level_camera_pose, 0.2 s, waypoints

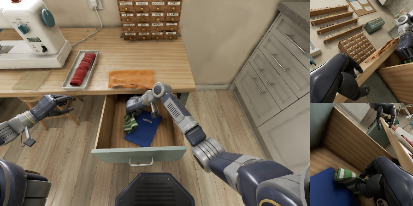R -115 635 359, -18 98 -1, -98 -18 -2, 0, tips 15 39 123, 17 54 124, 7 45 62, -10 43 56, -22 42 51. L -378 516 352, 48 67 57, -43 74 -51, 22, tips 15 -21 124, 15 -73 125, 7 -44 74, -10 -40 66, -21 -39 59. Base. Head 0 55. Camera 744, 0 82 57, 100 0 0
R471659340482598499402482498000t500500500i500500500m500500500r500500500l500500500 L406629338548567557457574449022t500500500i500500500m500500500r500500500l500500500 B500500500 E500500

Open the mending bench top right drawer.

R472660340483599499402483498000t502516494i503485494l501499500 Lt500499500m500500499l499500499
